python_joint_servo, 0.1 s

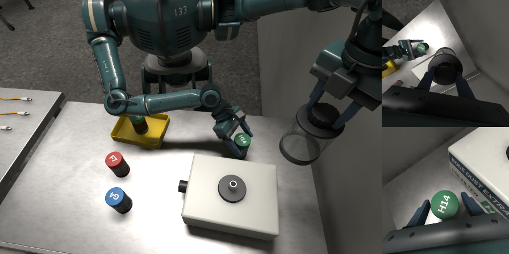R joints 60 -10 -81 84 -146 67 39, 413 252 77, 38 53 -76, 80 -59 0, 75. L joints 126 39 -110 56 -68 109 141, 532 347 382, -1 0 -100, 83 56 -1, 48. Torso joints 328. Base. Camera 788 102 711, -58 -4 -81, 1 100 -6
right.servo_j([1.047, -0.177, -1.420, 1.471, -2.542, 1.164, 0.681])
right.gripper.move(0.075)
left.servo_j([2.206, 0.674, -1.922, 0.986, -1.195, 1.904, 2.457])
left.gripper.move(0.048)
torso.move(0.328)
base.move(0.000, 0.000, 0.000)

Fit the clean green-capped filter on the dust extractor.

right.servo_j([1.047, -0.178, -1.421, 1.473, -2.543, 1.166, 0.683])
right.gripper.move(0.051)
left.servo_j([2.206, 0.674, -1.921, 0.985, -1.195, 1.905, 2.457])
left.gripper.move(0.038)
